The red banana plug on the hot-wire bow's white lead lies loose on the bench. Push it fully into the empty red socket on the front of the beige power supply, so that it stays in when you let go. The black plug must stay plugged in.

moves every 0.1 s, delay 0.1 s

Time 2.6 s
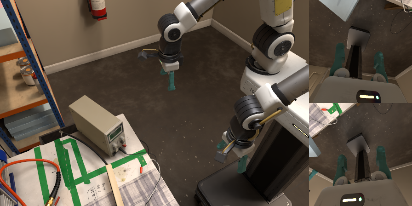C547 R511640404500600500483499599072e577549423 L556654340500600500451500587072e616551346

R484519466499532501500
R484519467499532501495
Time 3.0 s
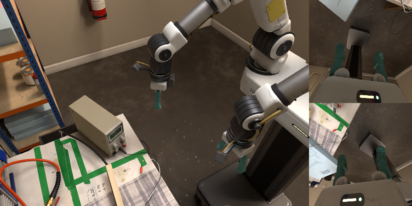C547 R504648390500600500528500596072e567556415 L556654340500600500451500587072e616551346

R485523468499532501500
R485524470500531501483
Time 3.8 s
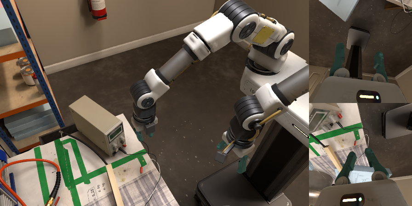C547 R492672368499600500592500538021e554579396 L556654340500600500451500587072e616551347

R492536485499531501500
R494537488500528501500
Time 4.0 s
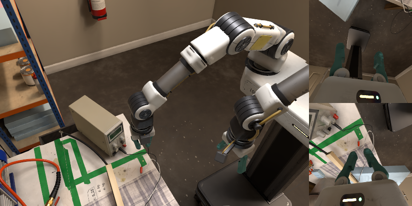C547 R490679364499600500599501516016e553587392 L556654340500600500451500587072e616551347

R496538491500519501500
R498538494499510501500
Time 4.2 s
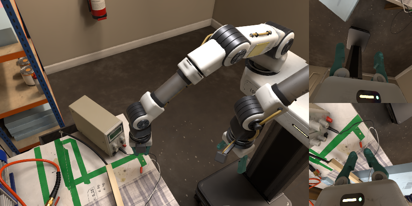C547 R489687362499600501600501501016e551595390 L556654340500600500451500587072e616551347

R499530497
R500520499
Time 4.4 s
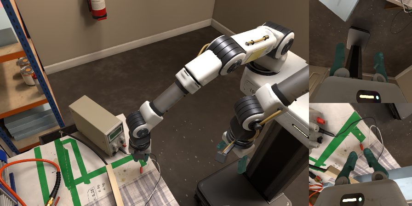C547 R489694361499600500600501498016e550600390 L556654340500600500451500587072e616551347

R500509500
hold
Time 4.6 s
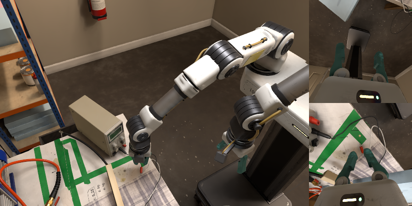C547 R489697361499600500600501498016e550602390 L556654340500600500451500587072e616551347

hold
hold
hold
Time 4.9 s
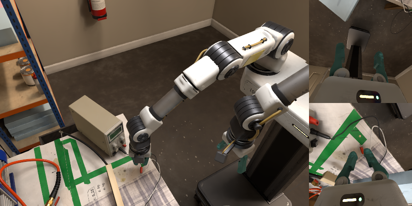C547 R489697361499600500600501499016e550602390 L556654340500600500451500587072e616551347

hold
R502498501
hold
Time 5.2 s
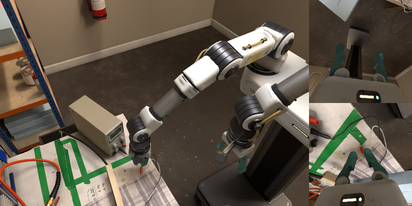C547 R489696361499600500600501499016e550602390 L556654340500600500451500587072e616551347

hold
hold
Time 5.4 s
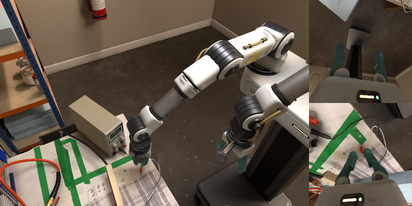C547 R489696361499600500600501499016e550602390 L556654340500600500451500587072e616551347

R502502501
R502506501
R502512502500500499500
